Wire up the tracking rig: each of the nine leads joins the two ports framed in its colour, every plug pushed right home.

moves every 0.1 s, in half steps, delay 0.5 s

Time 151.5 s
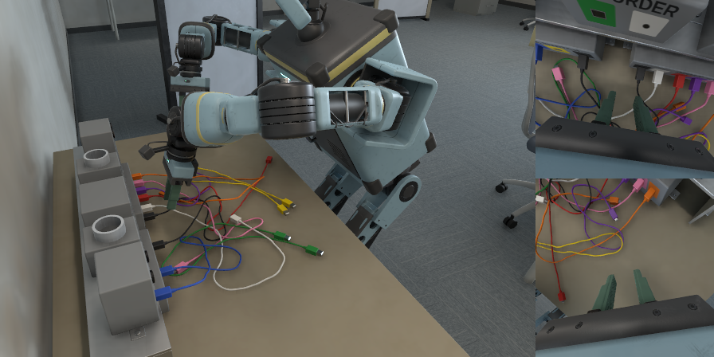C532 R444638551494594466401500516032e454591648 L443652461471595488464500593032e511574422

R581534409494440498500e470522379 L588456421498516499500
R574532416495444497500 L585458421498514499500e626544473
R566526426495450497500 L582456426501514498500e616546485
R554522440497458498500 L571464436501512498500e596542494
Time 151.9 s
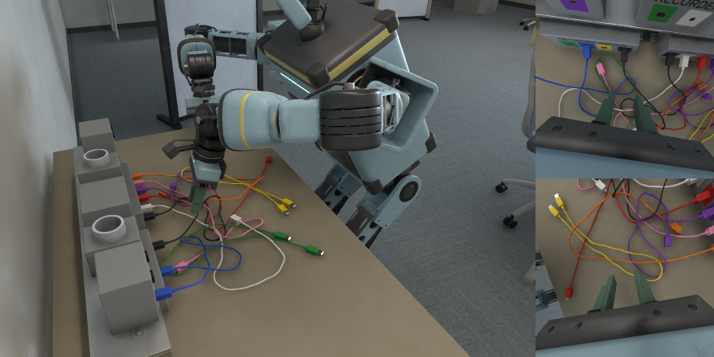C532 R462646530512592464405500468032e442595629 L462642444470595493475500597032e535571406

R543518454498466499500 L556470448498510499500
R528514470498478499500 L540482463499508497500
R516508482498488499500 L524488477
R506502490498494499500 L511494490
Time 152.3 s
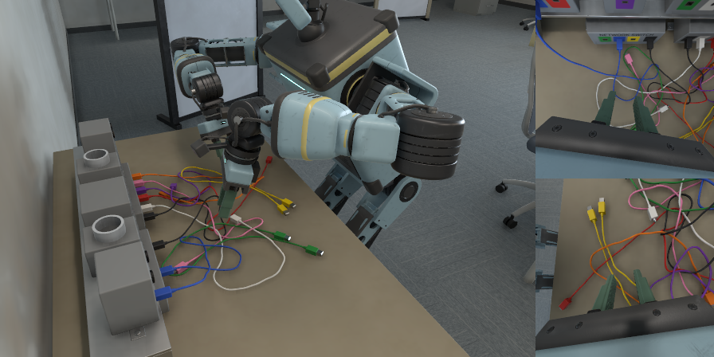C532 R478653511529591471428500430032e435600602 L481633428470595496486500599032e563577397

R502500497 L504498498
hold
hold
hold
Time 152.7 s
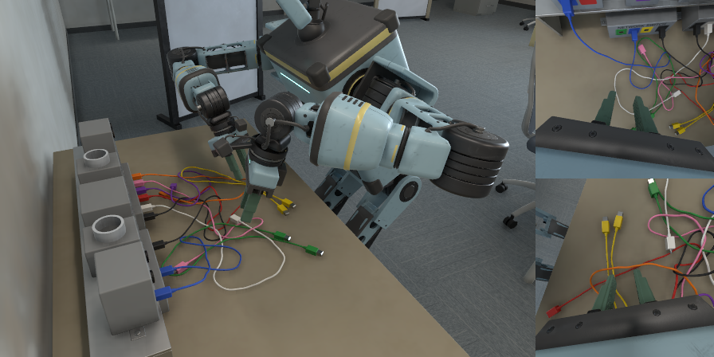C532 R486656503536590476445500417032e435604586 L491628418470595498493499600032e580584397

B500501500
B499504500
B498508500
B497513500
B497517500
B496520500
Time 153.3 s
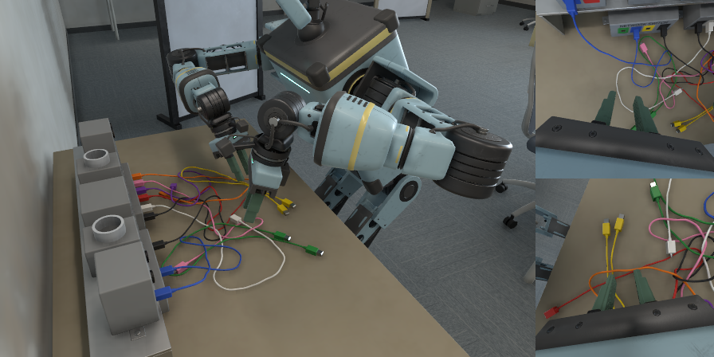C532 R487656501537590477447500415032e435604584 L493627417471596499493499600032e582585397

B495524501
B494528501
B494530500
B494532500
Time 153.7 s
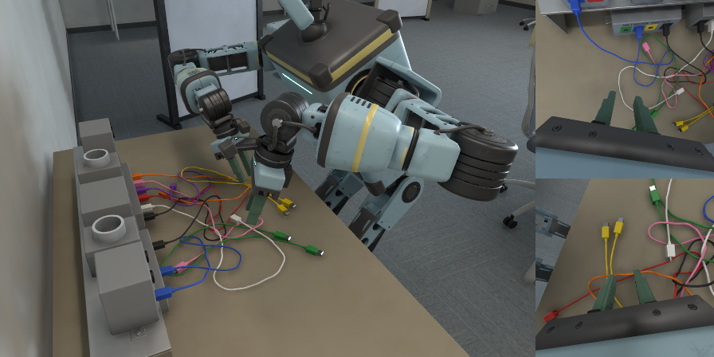C532 R489656499537590477447499415032e437604582 L495627415471596498493500600032e584585394

B494535501
B493536501
L501500498 B492537500
B492538500
